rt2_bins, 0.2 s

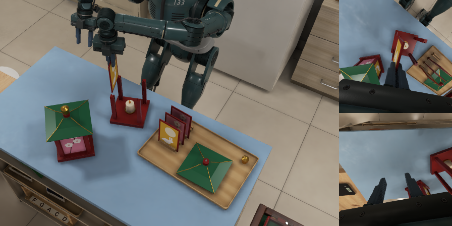R 386 -261 207, 33 9 -94, -25 97 0, 46. L 502 -4 316, 0 1 -100, -40 92 0, 3. Base. Camera 1278 724 1355, -53 -31 -79, -54 84 3

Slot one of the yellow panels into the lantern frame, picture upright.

0 128 128 128 128 128 128 148 126 128 124 128 128 128 255 128 128 128
